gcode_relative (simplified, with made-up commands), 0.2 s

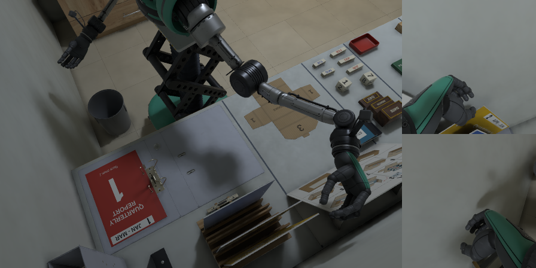R 477 -159 915, 71 65 25, 56 -33 -76, 30, tips 15 24 124, 21 70 125, 4 70 125, -12 70 121, -27 72 109. L 110 925 1190, 99 13 -1, 13 -99 6, 20, tips 13 -29 123, 23 -64 126, 4 -65 126, -13 -65 121, -28 -67 109. Base. Camera 405 918 1824, -22 -42 -88, -84 54 -5

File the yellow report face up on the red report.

T2 G91 G1 X1.5 Y0.2 Z-3.6 A-0.5 B0.2 C-0.1 S20.7
T2 M100 (thumb) 1.3 0.1 0.8
T2 M100 (index) -0.9 0.1 0.0
